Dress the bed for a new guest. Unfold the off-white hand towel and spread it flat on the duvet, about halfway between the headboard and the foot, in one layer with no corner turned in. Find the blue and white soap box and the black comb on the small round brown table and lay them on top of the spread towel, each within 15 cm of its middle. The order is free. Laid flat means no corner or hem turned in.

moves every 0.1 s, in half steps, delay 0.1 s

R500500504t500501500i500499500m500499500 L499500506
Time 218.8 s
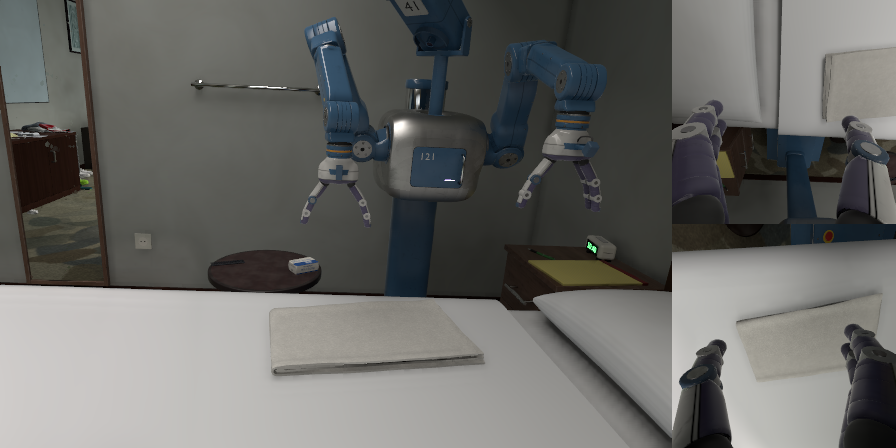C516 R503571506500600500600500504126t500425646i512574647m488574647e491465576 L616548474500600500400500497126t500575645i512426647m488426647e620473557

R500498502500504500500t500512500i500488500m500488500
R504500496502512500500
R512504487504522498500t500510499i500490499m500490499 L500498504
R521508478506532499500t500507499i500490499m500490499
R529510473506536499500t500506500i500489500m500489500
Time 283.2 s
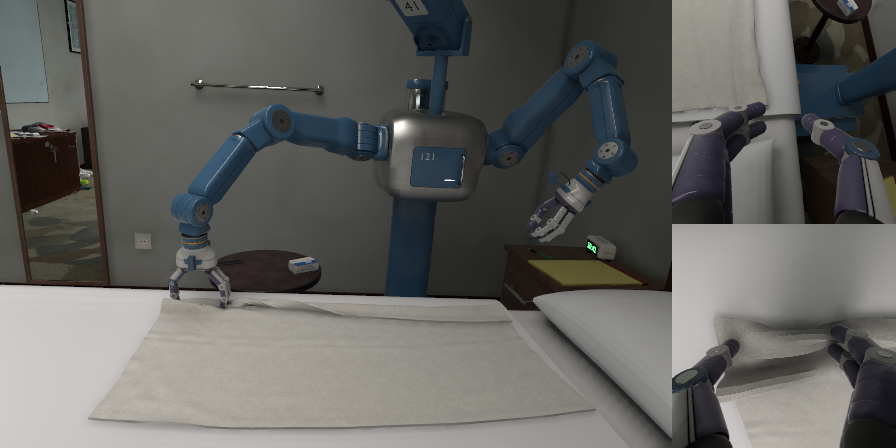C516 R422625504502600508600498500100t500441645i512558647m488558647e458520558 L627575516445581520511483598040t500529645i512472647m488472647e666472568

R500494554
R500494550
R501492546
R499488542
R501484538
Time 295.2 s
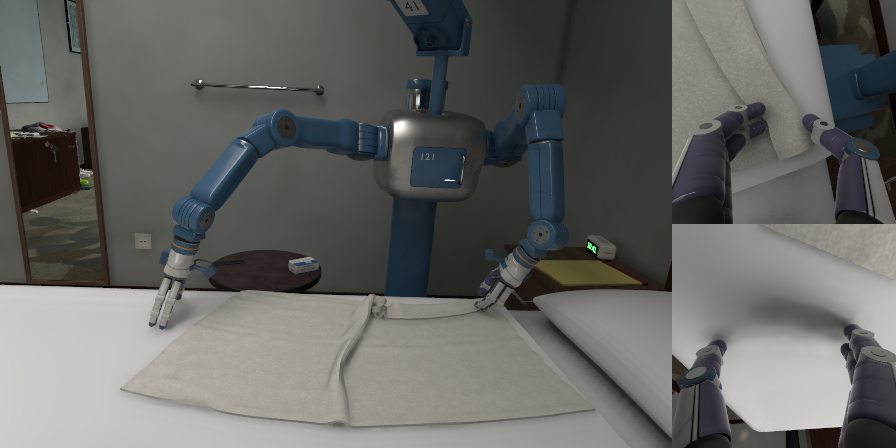C516 R407625491473596496504497400126t500425646i512573647m488573647e462523552 L600622516457584532522476594040t500529645i512472647m488472647e624499537

R511478513 L499498524500502504500
R516468516 L500498534499504506500
R524464519500502500500 L501498542499506506500
R536470522500508500500 L500498548499508508500
R547480526500514500500 L500498550499508508500
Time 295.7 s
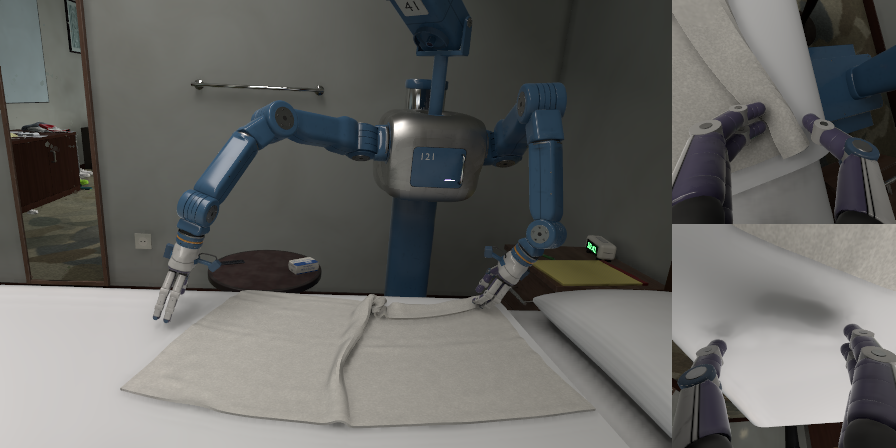C516 R410620492472596496504497400126t500425646i512573647m488573647e460517555 L601622522455583533525477594040t500529645i512472647m488472647e624498537

R555488529502520500500 L500500550499506508500
R557492527502522500500 L500500550499506508500
R557494527500522500500 L501500546499506508500
R559496527500522500500 L501500544499506506500
R559496529500520500500 L501500542499506506500
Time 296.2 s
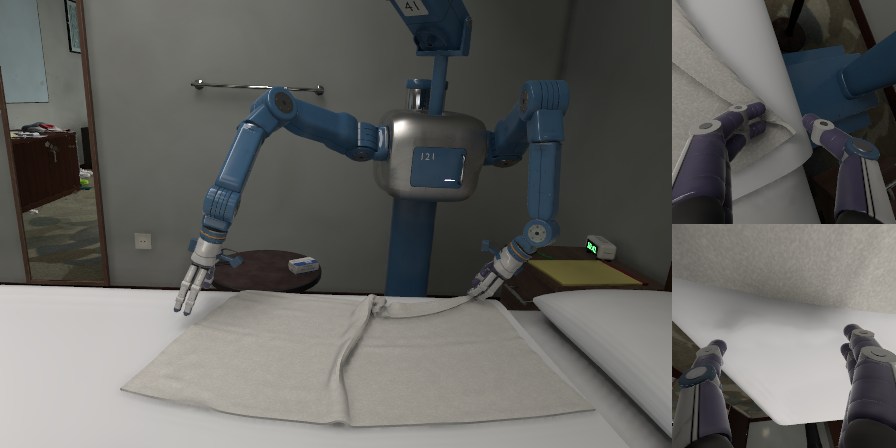C516 R423618496472596500488496401126t500425646i512573647m488573647e459510559 L601622533451580535532480592040t500529645i512472647m488472647e626496538

R559496529502520500500 L501500540499506506500
R557498527502520498500 L499502538499506506500
R555498527500520498500 L500504536499504506500
R546502524 L500504534499504506500
R534504520 L500502534501504506500
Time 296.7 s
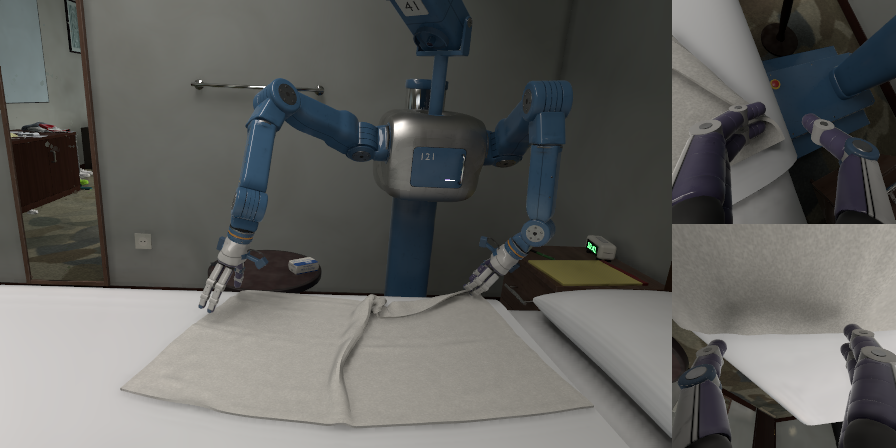C516 R438619501472596505471496404126t500425646i512573647m488573647e461505559 L602623543449578536538482591040t500529645i512472647m488472647e628496537

R524506515 L499490528
R517504512 L499472522
R509500511 L501448508
L502438496
L503454494
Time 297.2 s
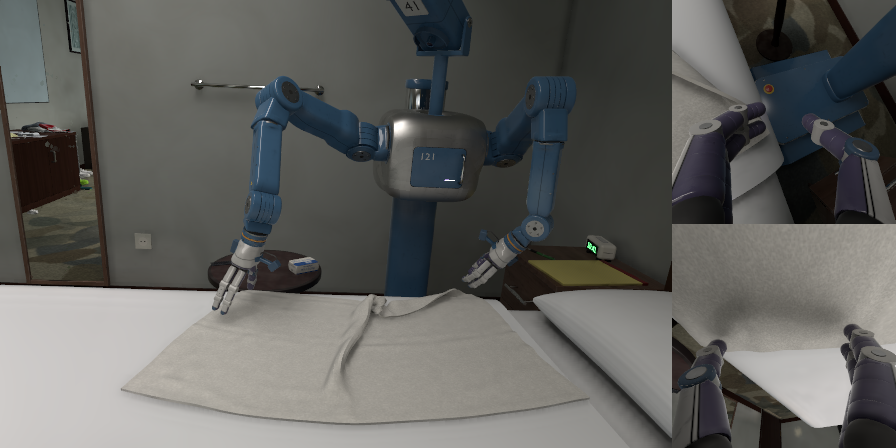C516 R445620502472596505470496405126t500425646i512573647m488573647e463504558 L602618548448577538540483590040t500529645i512472647m488472647e629492540

hold
L498498502500500500500
L498500502
hold
hold
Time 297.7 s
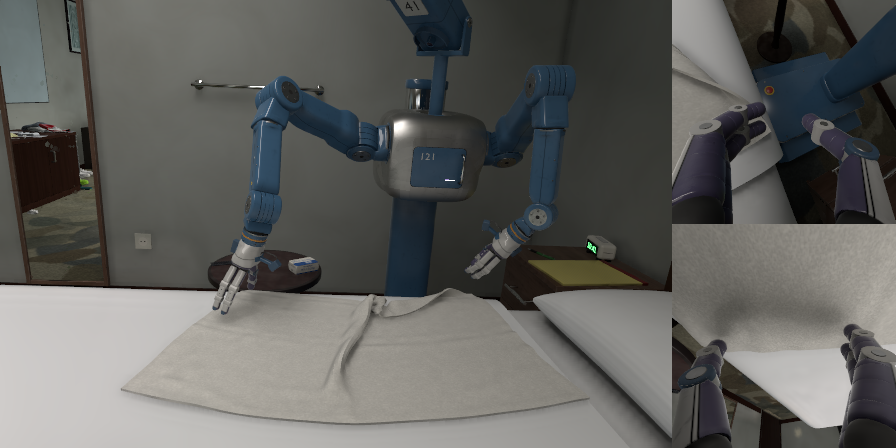C516 R445620502473596505470496405126t500425646i512573647m488573647e463504558 L603612547448577538540483590040t500529645i512472647m488472647e630487543

R499504508 L491506475500496496500
R499512508 L484518448501494492500
R497518508 L482532433501492490500
R497516508 L485542440501490490500
R499512508 L491542459499492492500
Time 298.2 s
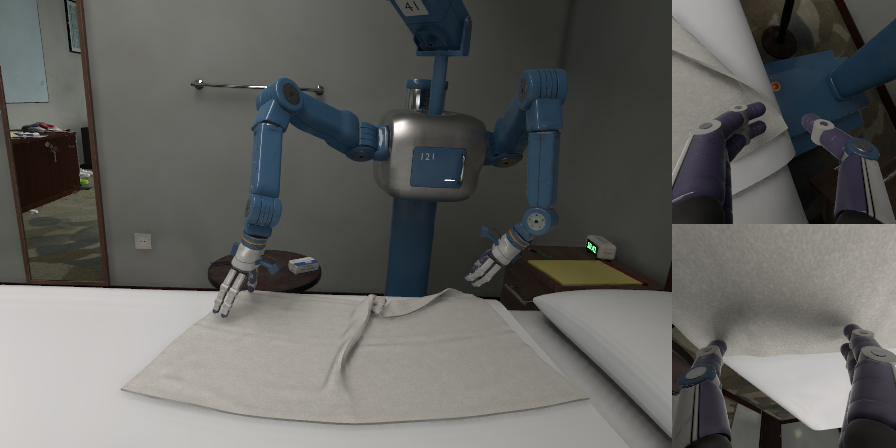C516 R445623502473596505470496405126t500425646i512573647m488573647e464505557 L601616538451579537536480591040t500529645i512472647m488472647e625491541

R499510508 L496534479
R496506502 L498520486498496498500
R495500493 L498506482498496498500
R492496485 L498498470499494494500
R490496479i500500499 L497496461501494494500m500499500
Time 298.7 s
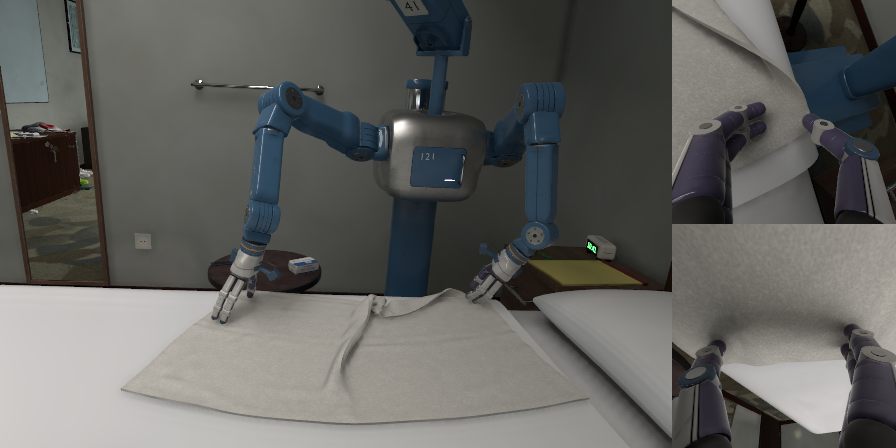C516 R444626501473596505470496405126t500425645i512573647m488573647e466507553 L600623530453581534530478593040t500529645i512472647m488473646e624498537

R489498477t500502500 L497498455500496496500
R489498475 L499500456m500498500
R490496479t500502501 L501498460
R490494483t500502501i500502500 L500496466
R493484493 L500484480
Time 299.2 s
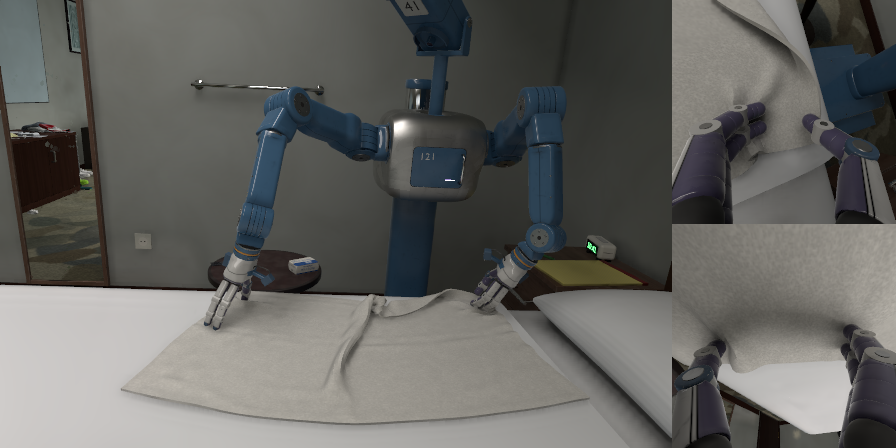C516 R442626493473596505470497405126t500425645i512572646m488573647e471510548 L600623519454582534527477593040t500529645i512472647m488473646e624500536

R496472500500502502500t500503501 L499472494m500498501
R499460508 L499458506
R500458514t500500501i500499500 L498456514m500500501
R500470514500500500500t500499500 L499470512m500501500
L497486508
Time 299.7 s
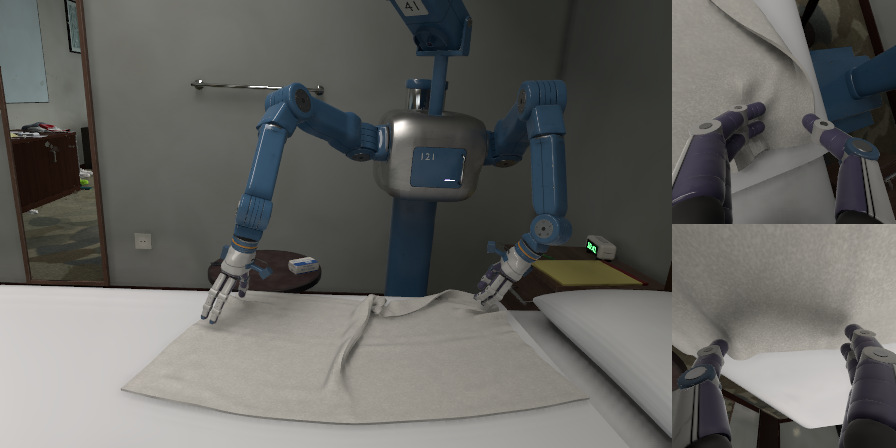C516 R441620491472596505469496405126t500427646i512574647m488573647e470506549 L600616516454583533527477594041t500529645i512472647m488471647e624495538

hold
hold
hold
R499488510e521512472 L500490504e508518485
R499476508e521500472 L500478502e508504485
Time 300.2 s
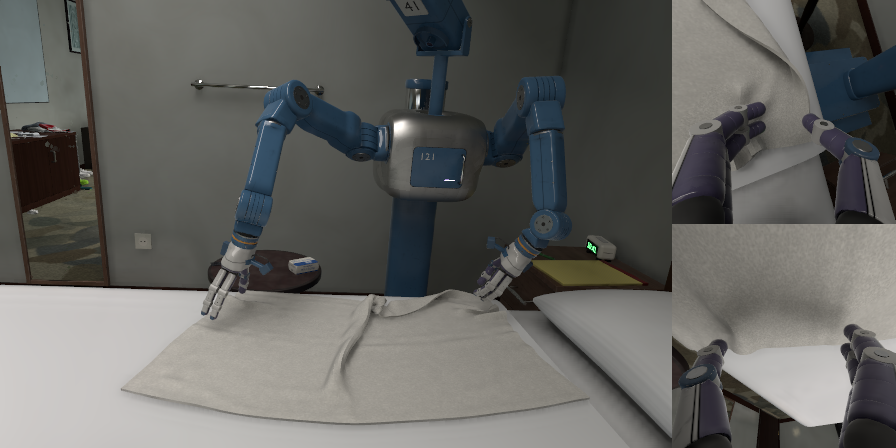C516 R441618492473596505470497405126t500426646i512573647m488573647e470506550 L600615517454582533527477593040t500529645i512472647m488472647e624494539

R499460508e521484472 L500462502e506490487
R499448508e521474474 L498450504e505480489
R499440510e521470476 L498444504e505474491
R497446510e521474474 L500450504e505478489
R497456508e524478471 L500458504e508484485
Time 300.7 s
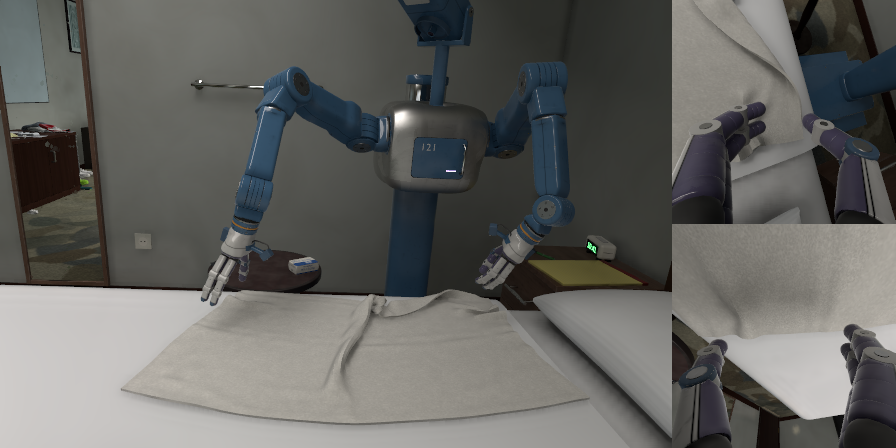C516 R442609492473596505470496405126t500426646i512573647m488573647e469496551 L600605517454582533527477594040t500529645i512472647m488472647e624485540

R499458508e524480467 L500460504e506486483
R499456508e524478469 L498458504e506486483
R499450510e524474471 L498452504e506482485
R499454510e524476469 L498454504e506482485
R499452510e524476469 L500454504e508482485
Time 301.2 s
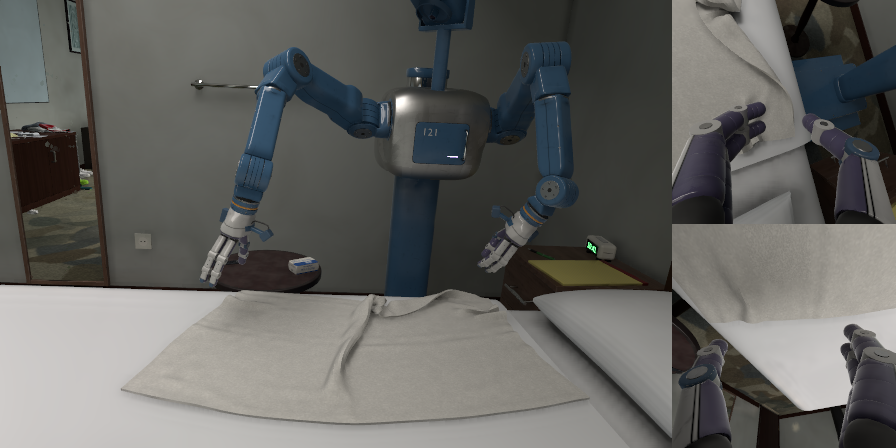C516 R441598492473596505470496405126t500426646i512573647m488573647e469486551 L600594517454582533527477593040t500529645i512472647m488472647e624474540

R497456510e524478469 L500460504e508486483
R497454510e524476469 L500458504e508484483
R499460510e526480465 L498462504e506488481
R499472510e527492463 L498472504e506500481
hold
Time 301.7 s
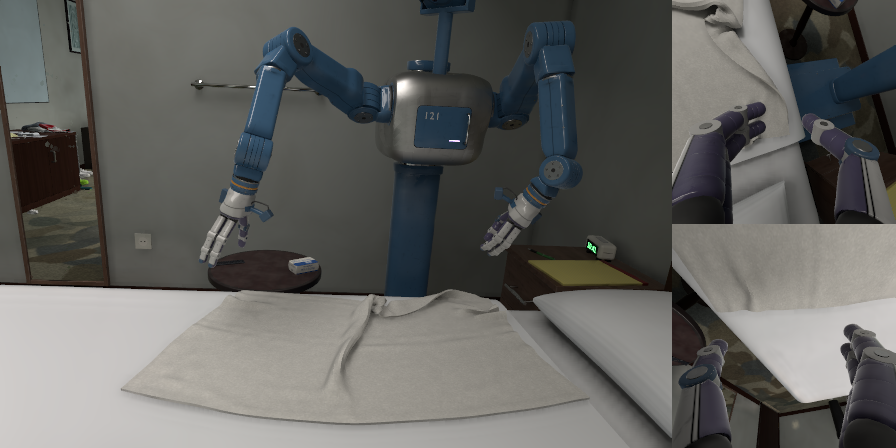C516 R441587492473596505470496405126t500426646i512573647m488573647e469474551 L600584517454582533527477594040t500529645i512472647m488472647e624463540

hold
hold
hold
hold
R502506520500492498500t500507500i500491500m500492500 L499510506496506500500t500502500i500498500m500498500
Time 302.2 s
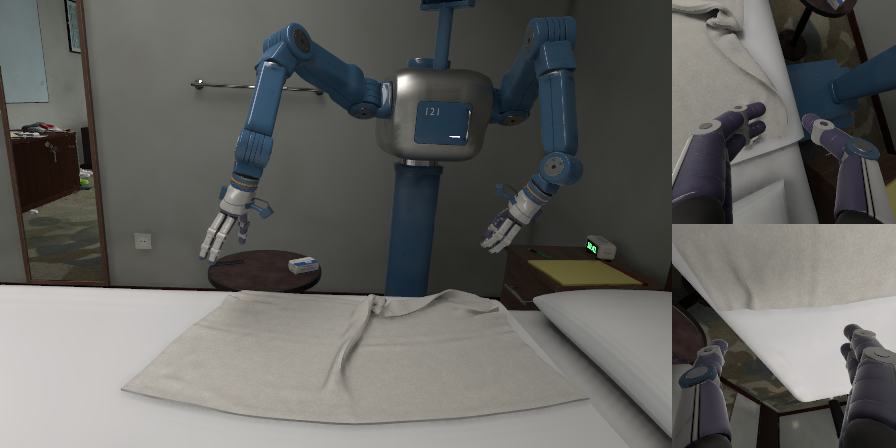C516 R441586492473596505470497405126t500426646i512573647m488573647e469473551 L600582517454582533527477593040t500529645i512472647m488472647e624461539

R504518533501482494500t500511500i500488500m500488500 L499524508490510501500
R507532545503474490500t500510500i500488500m500489500 L499538510486516500500
R508538551503470488500t500508499i500489499m500489499 L498544514484520500500
R509542557501466488500t500506500i500489500m500489500 L500550514482522498500
R509542557501464488500t500506500i500488500m500489500 L500550514482522500500
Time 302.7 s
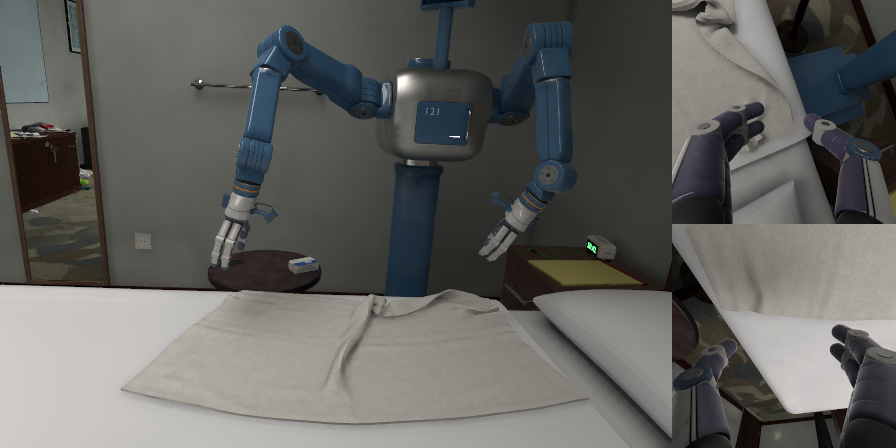C516 R443593498478598502486499401103t500438646i512558647m488559647e464475555 L600590518458585531537485592044t500531645i512470647m488470647e622465538

R511542558504464486500t500506499i500487500m500488500 L500550514482522500500
R511540558504466486500t500507499i500488500m500488500 L500548514482522500500
R511540558502466486500t500508500i500488500m500488500 L500550514482522500500
R509540557501466488500t500509500i500488500m500488500 L498548514484520500500
R511540558503464488500t500509500i500490500m500489500 L498550516484520500500
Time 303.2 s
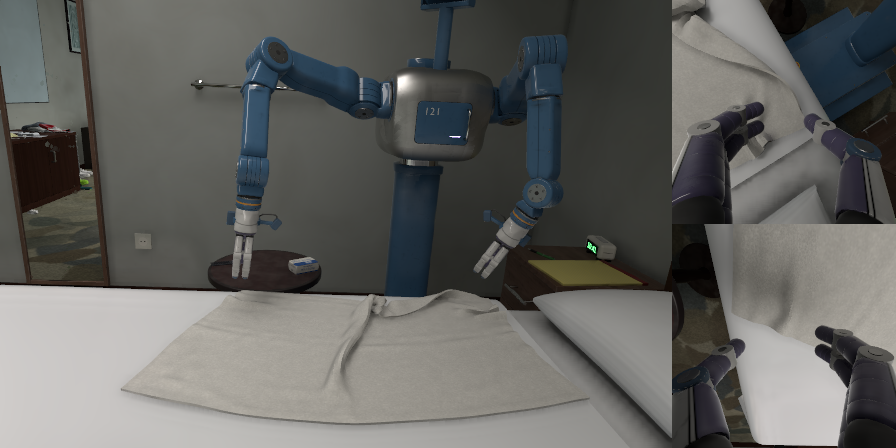C516 R447605509490599498518500402075t500448645i512540647m488541647e455482564 L601603520464590525554498584044t500531645i512470647m488470647e619473535

R512538556503464488500t500509500i500495500m500495500 L498548516482522498500
R512530550501470488500t500509500i500497500m500495500 L498542516484518500500
R509522543501478490500t500512500i500498500 L498530514488514501500
R505508529501488494500t500502500i500496500m500496500 L499516512
R502496518t500509498i500491498m500491498 L499504508496504500500
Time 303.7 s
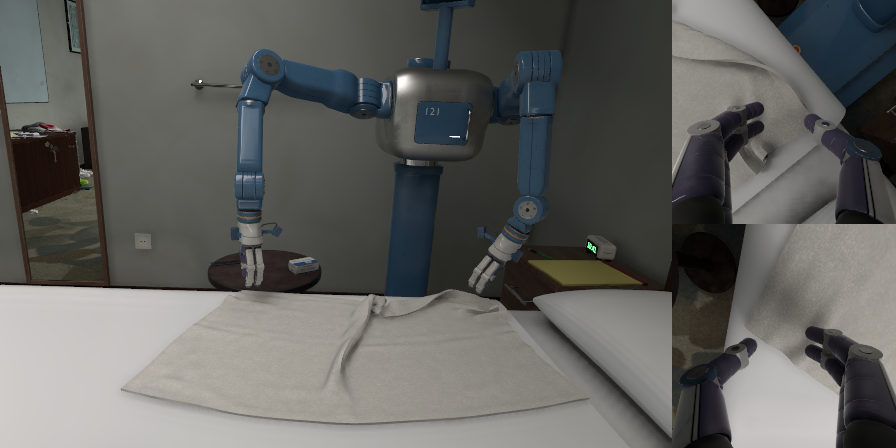C516 R450616519501600498544498410051t500463646i512531647m488531647e451488568 L601615523468593520567508574044t500531645i512470647m488470647e617481533

R503490512t500503500i500498500m500498500
Rt500510498i500495499m500495499
R502494514t500501501i500505501m500504501 L497500508
R506510519 L497516508498500502500
R509526523t500497501 L497532510498500504500
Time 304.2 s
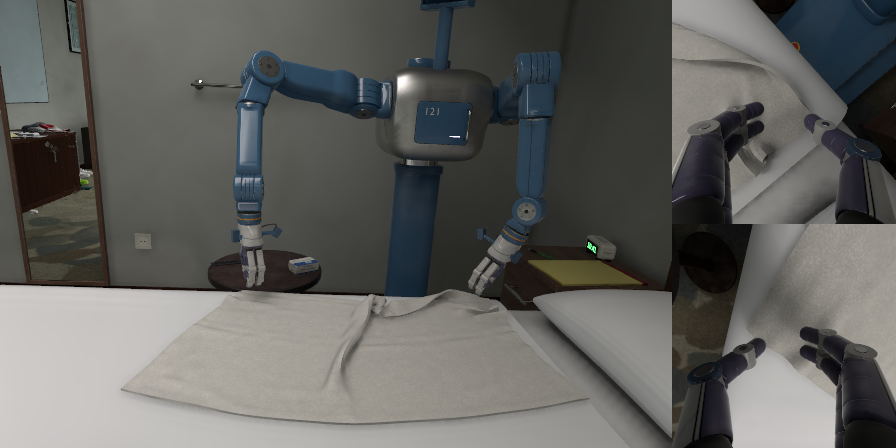C516 R450617520502600498546498411037t500472644i512525646m488525646e451489568 L601616523469593519569509572044t500531645i512470647m488470647e616481532

R508530521i500502500 L499536510
R504522515 L499530508
R503514510m500501500 L497522508
R501506510 L497514508
hold
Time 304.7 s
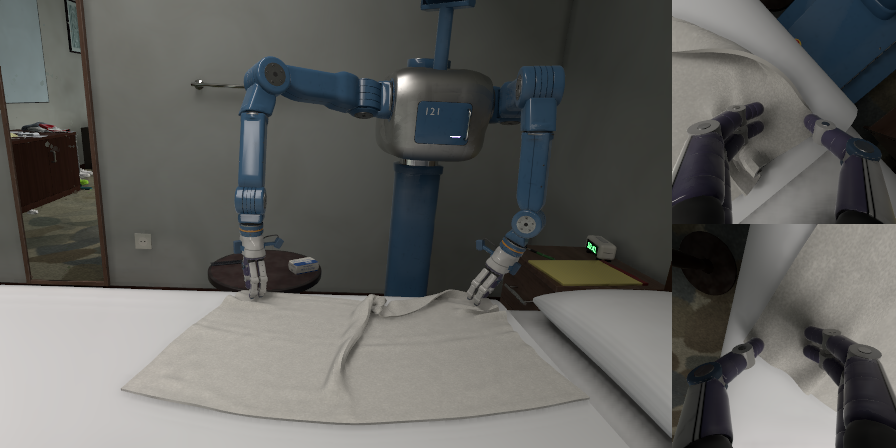C516 R451625522502600498546498411044t500469645i512530646m488529647e455492560 L601624523467593518569510572044t500531645i512470647m488470647e618489530

R503492512
hold
hold
R503490510t500505500i500495500m500495500 L495498505t500495500i500505500m500506500
R503490508
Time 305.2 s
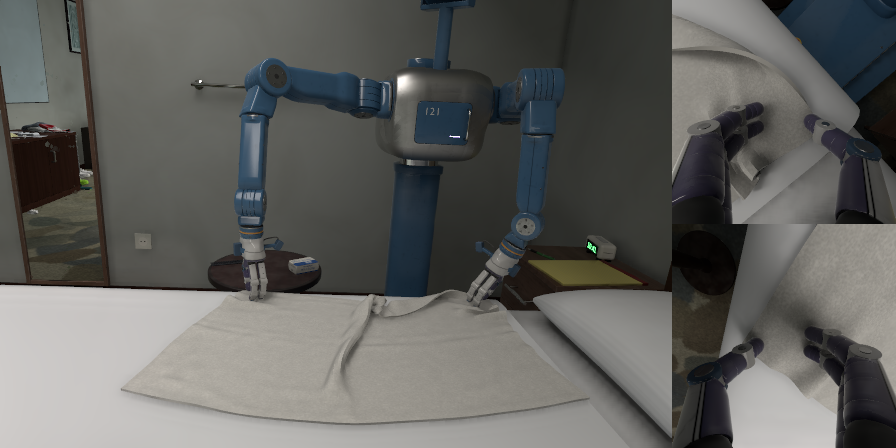C516 R451626522502600498546498411044t500469645i512530646m488530647e456493559 L601625523467593518569510572044t500531645i512470647m488470647e619490530

R503490508t500505500m500495500 L495498505t500495500i500505500m500506500
R503490506t500505500i500495500m500494500 L496498504t500495500i500505500m500506499
R503490506t500505500i500495500m500494500 L494498503t500495500i500505500m500506499
R503492506t500505500i500495500m500494500 L494498503t500495500i500505500m500506500
R505492509t500505500i500495500m500494500 L494498503t500495500i500505500m500505500
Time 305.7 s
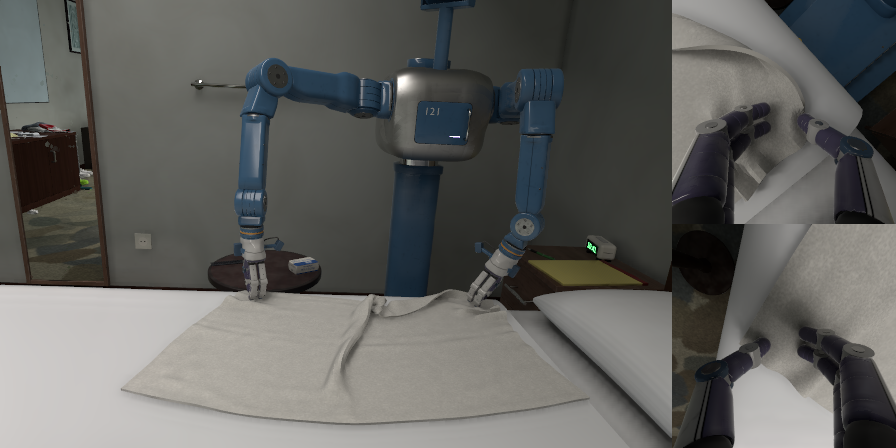C516 R451626521502600498546498411028t500477645i512523647m488522647e456493558 L601625522467593518569510572027t500523645i512478647m488479646e618490530

R505492507t500505500i500495500m500494500 L494498503t500495500i500505500m500505500
Rt500505500i500495500m500494500 Lt500495500i500505500m500506500
Rt500505500i500495500m500494500 L495498505t500495500i500505500m500505500
Rt500505500i500495500m500494499 Lt500495500i500505500m500505500
Rt500505500i500495500m500493499 Lt500495500i500505500m500506500
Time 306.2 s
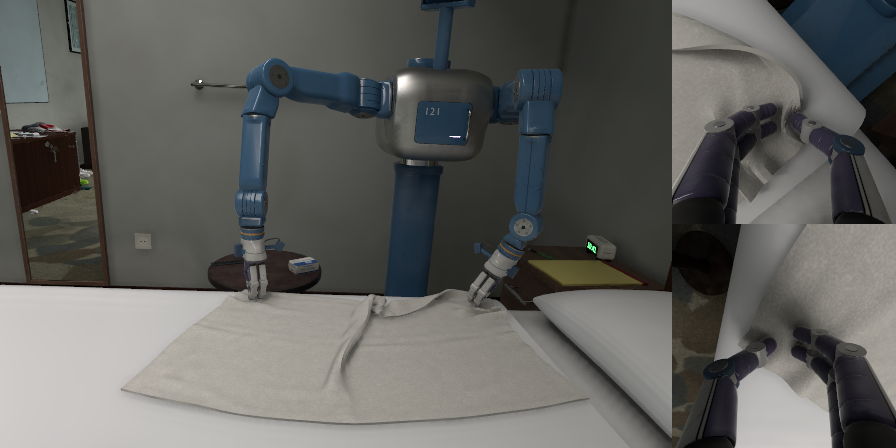C516 R452626520502600498546498411015t500484646i512517647m488514647e457493557 L600625522467593518569510572013t500515645i512485647m488485647e618490530

R503492510t500505500i500495500m500493499 Lt500495500i500505500m500506500
Rt500505500i500495500 Lt500495500i500506500m500506500
Rt500505500i500494500m500494500 Lt500495500i500506500m500507499
Rt500505500i500494500m500495500 L497498506t500494500i500506500m500507499
Rt500506500i500494500m500494500 Lt500493499i500507499m500508499
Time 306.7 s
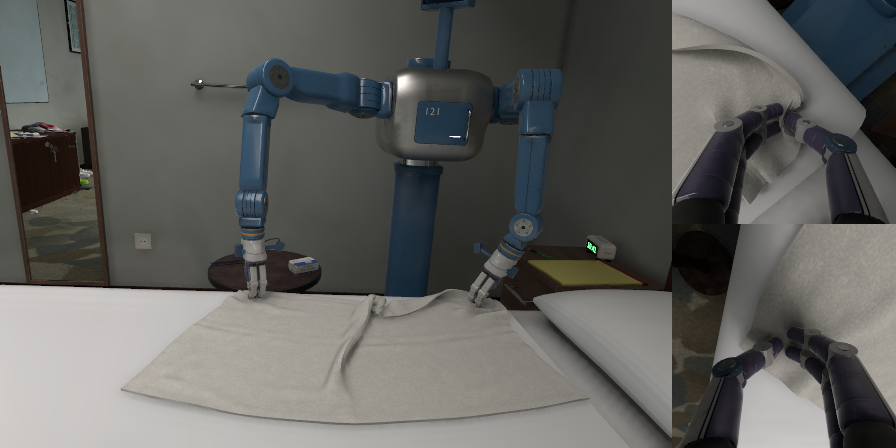C516 R452626520502600498546498411001t500491646i512510647m488508647e457493557 L600625522467593518569510572002t500511646i512492648m488491648e618490530

Rt500506500i500494500m500493500 Lt500498499i500508499m500508499
Rt500506500i500494500m500493499 Lt500491496i500507497m500508497
Ri500494499m500494498 Lt500481491i500514493m500515493
Rt500511494i500491496m500488494 Lt500472485i500520489m500521488
Rt500520488i500485492m500482491 Lt500471483i500522488m500523487
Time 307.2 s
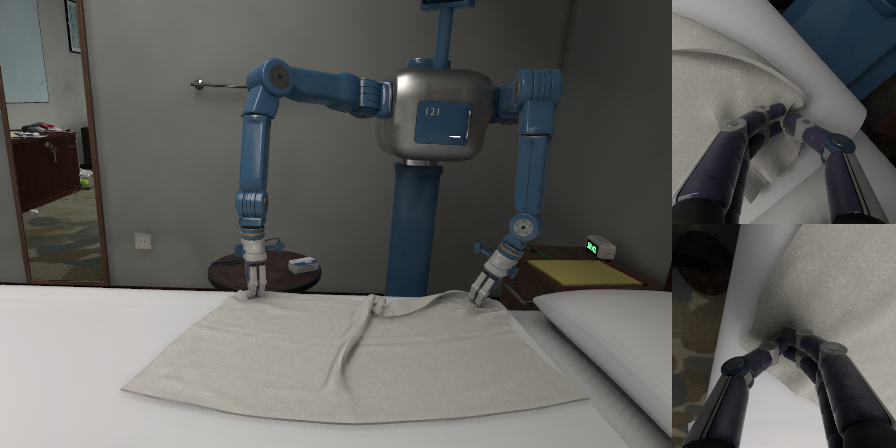C516 R452626520502600498546497411000t500496647i512504647m488504648e457493557 L600625522467593518569510572000t500510647i512494648m488493648e618491530

Rt500525484i500481489m500479488 Lm500522488
hold
Rt500521486
R501490510m500482490
L497500506
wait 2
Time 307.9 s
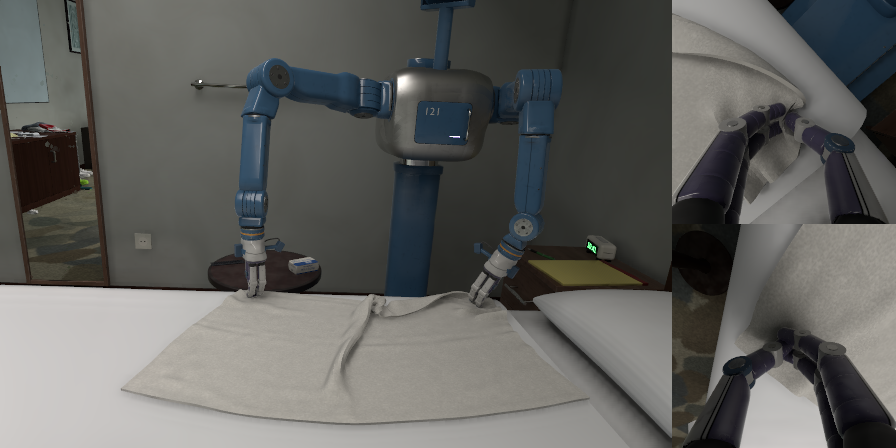C516 R452626520502600498546498411000t500501644i512501646m488500646e457493557 L600625522467593518569510572000t500510647i512494648m488493648e618491530

hold
R501484512t500516489i500487492m500486492
R501476512t500497497i500504498m500504498
R500476514t500477501i500523501m500519501
R500480516t500472502i500529501m500525501
R500486516i500525502m500522502
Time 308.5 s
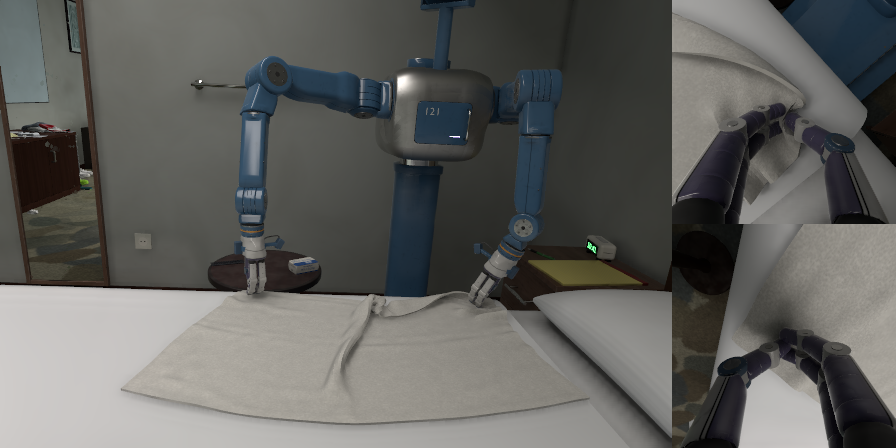C516 R452624520502600498546497411000t500497642i512506644m488503645e456492559 L600626521467593518569510572000t500510647i512494648m488493648e618491530

R500488516t500484501m500517500
R500490516m500510500
R500490516i500502500
R500492516
hold
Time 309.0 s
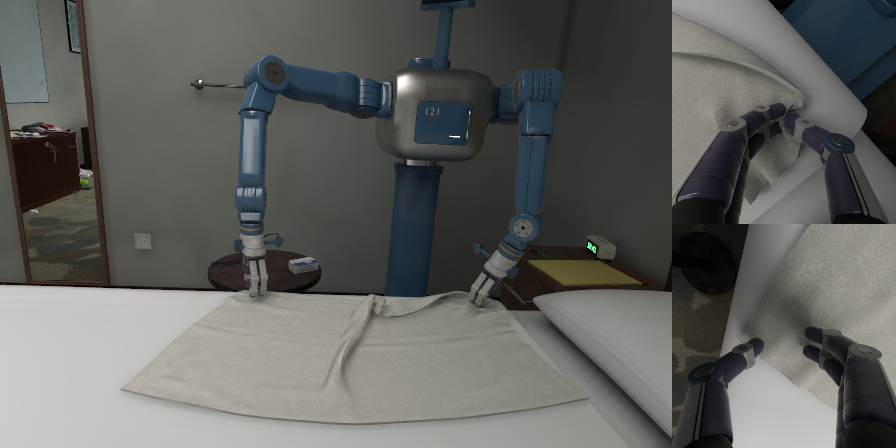C516 R451623521502600498546497411044t500469646i512530646m488530647e454491561 L600626521467593518569510572000t500510647i512494648m488493648e618491530

hold
R501490512
hold
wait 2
R503498512496500500500
R502506514494500497500
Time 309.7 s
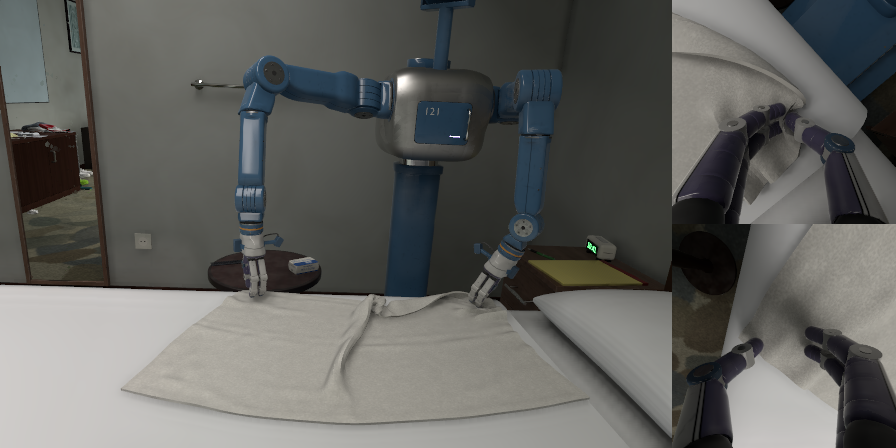C516 R451623522502600498546497411045t500468646i512531646m488530647e454491562 L600626521467593518569510572000t500510647i512494648m488493648e618491530

R500508514
R501504512498500500500
R503498510
hold
hold
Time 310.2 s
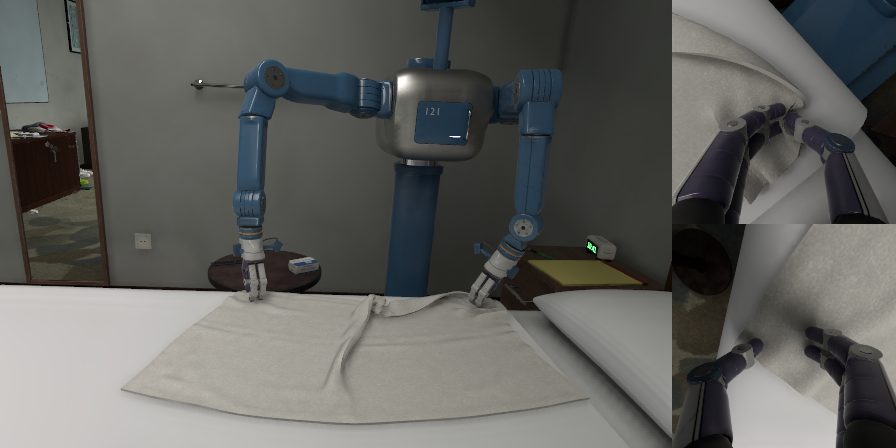C516 R451627522503600495546494411045t500468646i512531646m488530647e455494561 L600626521467593518569510572000t500510647i512494648m488493648e618491530

R503490510500500500500t500505500i500495500m500495500
hold
R505492509t500505500m500495500
R505492507t500505500i500495500m500495500
Rt500505500i500495500m500495500
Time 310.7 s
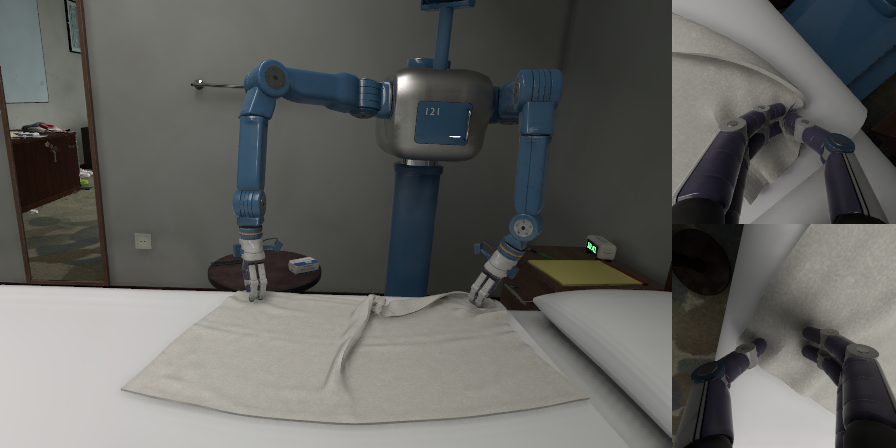C516 R451627522503600495546494412037t500473646i512527646m488527647e455494560 L600626521467593518569510572000t500510647i512494648m488493648e618491530

R505492509t500506500i500495500m500495500
R505492507t500506500i500495500m500495500
Rt500506500i500495500m500494500
R503492508t500506500i500495500
R503492508t500506500i500495500m500494500 Lt500472484
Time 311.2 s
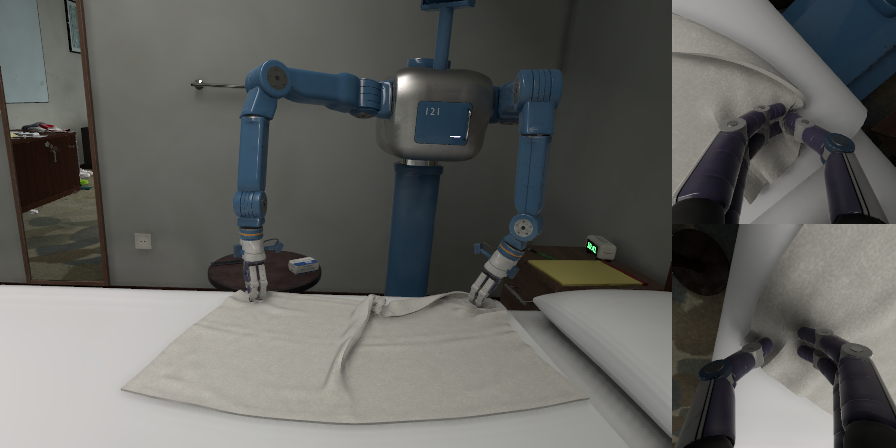C516 R451627521503600495546494411026t500480646i512522647m488522647e456494559 L600626521467593518569510572000t500510647i512494648m488493648e618491530

Rt500507500i500494500m500494500
Rt500507499m500493499
R503492512t500507499i500494499m500493499
Rt500507499i500493499m500493499
Rm500493499
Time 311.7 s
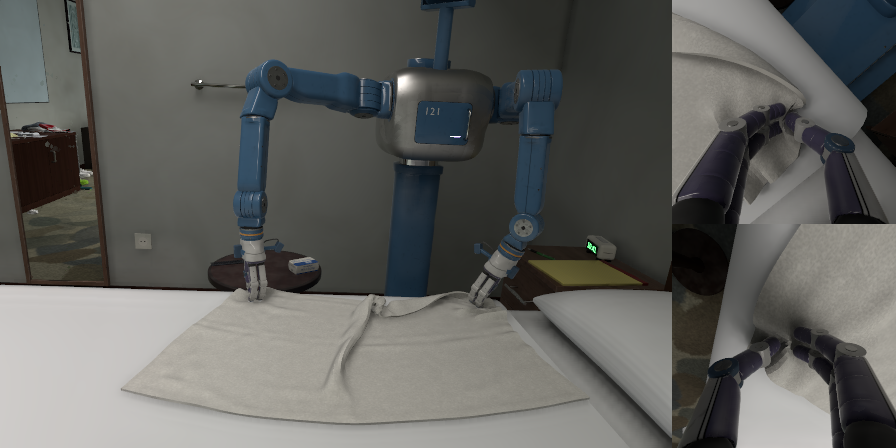C516 R452627520503600495546494412012t500488646i512518647m488517647e456494558 L600626521467593518569510572000t500510647i512494648m488493648e618491530

Rt500505500i500494500
Rt500505500i500494500m500493499
Rt500505500i500494500
Rt500506499i500492499m500493499
Rt500502499i500496498m500497499
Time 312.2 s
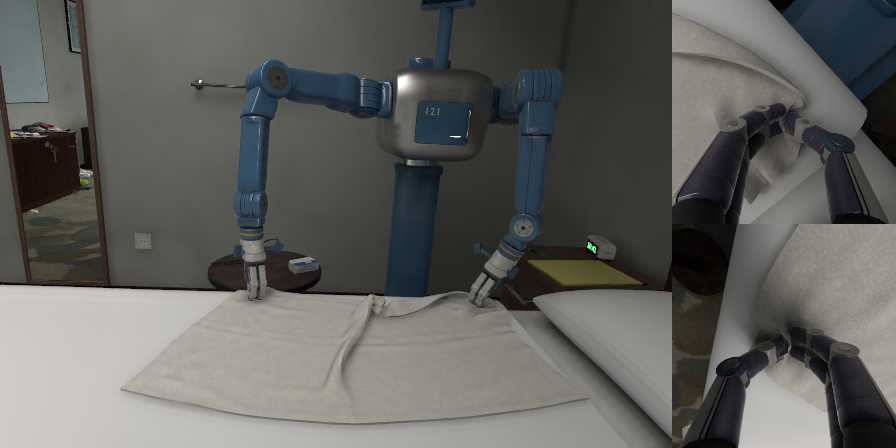C516 R452627520503600495546494412003t500494646i512514648m488513648e456494558 L600626521467593518569510572000t500510647i512494648m488493648e618491530

Rt500511494i500489495m500490496
Rt500520489i500482492m500483492
Rt500525485i500478490m500478490
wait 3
R503490512 L497494508
R503486512 L497492508
R502482514 L497490508
R500480514 L497488506
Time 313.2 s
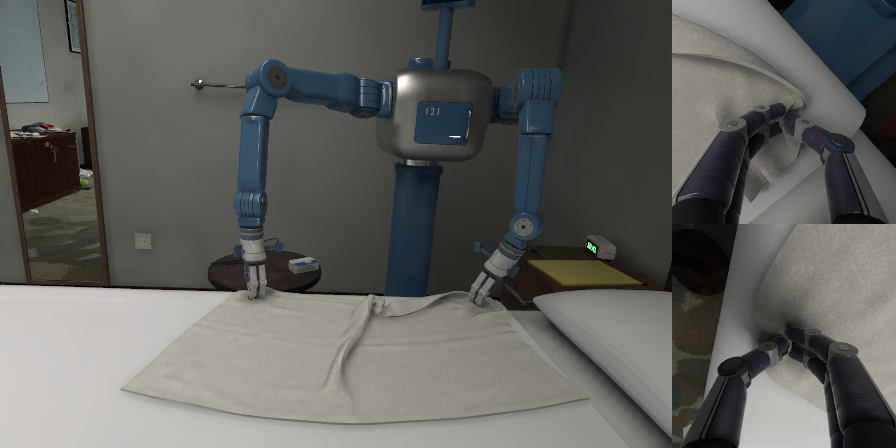C516 R452626520503600495546494412000t500496645i512511647m488511647e456493559 L600625522467593518569510572000t500510647i512494648m488493648e617490530

R501476512 L497482506
R501470510 L497476506
R497456510 L497464506
R489442505 L498450502
R476426497 L499436494
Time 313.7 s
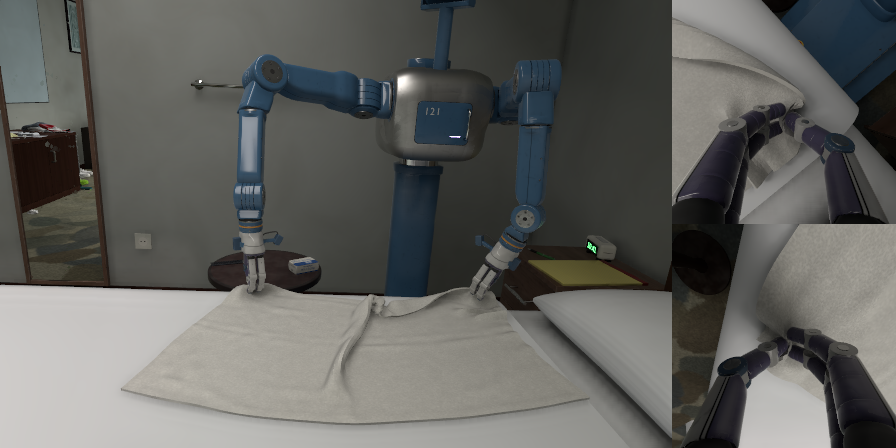C516 R451620520503600495546494412000t500496645i512511647m488511647e453491564 L600619521467593518568510572000t500510647i512494648m488493648e617485531

R465418490 L499426490
R457416485 L500424486
R455420485 L500428484
R470444496 L499454492
R489474509 L498482502
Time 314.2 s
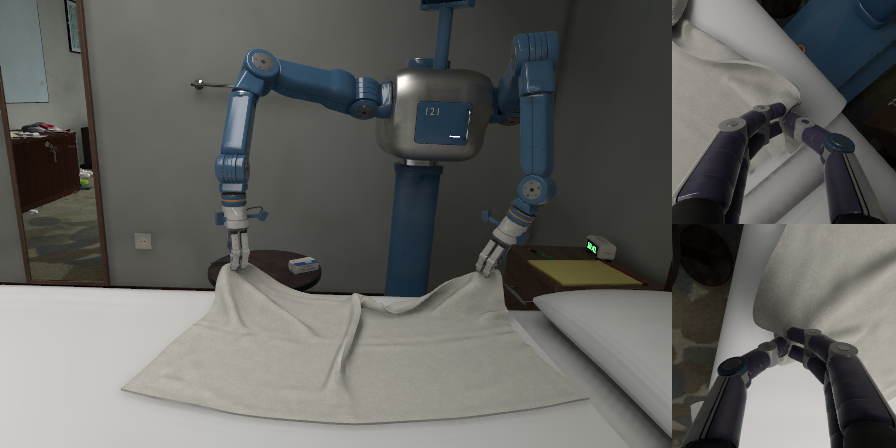C516 R441603513503600495546494412000t500496645i512511647m488511647e447488578 L601601517467593517568510572000t500510647i512494648m488493648e615470537

hold
hold
hold
hold
hold
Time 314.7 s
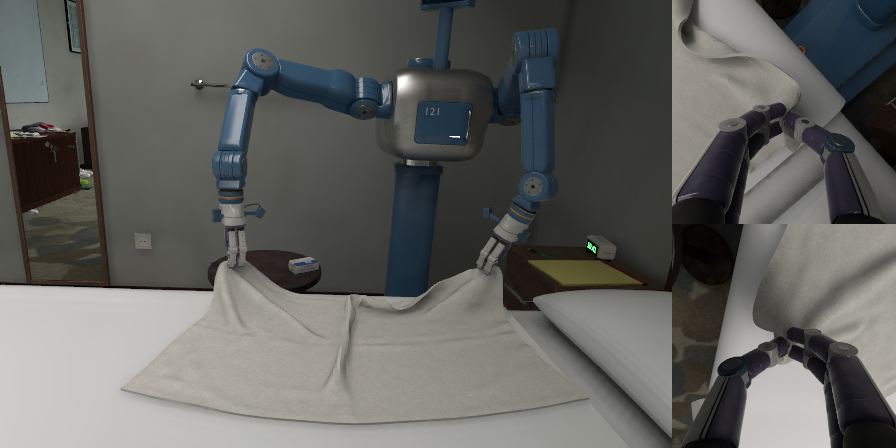C516 R441602513503600495546494412000t500496645i512511647m488511647e446487578 L601600517467593518569510572000t500510647i512494648m488493648e615469537

hold
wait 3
R488482513500498504500 L498490502
R475472507499494506500 L498482500
R457460503499490508500 L500472496502500500500
R446454500499486512500 L501466494
